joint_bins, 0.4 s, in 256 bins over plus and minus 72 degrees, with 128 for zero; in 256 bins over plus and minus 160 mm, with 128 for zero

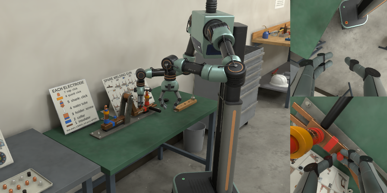R joints 8 -3 81 -3 -87 -89, 468 -213 84, 3 1 -100, 0 100 1, 6, tips 0 -11 145, 12 12 146, -12 11 146. L joints -12 65 129 64 -96 21, 344 364 315, -1 -2 -100, -97 25 1, 29, tips 0 24 145, 12 -22 146, -12 -22 146. Torso joints 880. Base. Camera 581 1831 940, -7 -93 -36, -100 8 -1

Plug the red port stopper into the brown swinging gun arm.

128 128 128 128 128 128 0 128 128 128 128 128 128 128 128 128 128 128 128 128 128 128 238 128 168 129 128 90 129 128 91 129 128 128 128 128
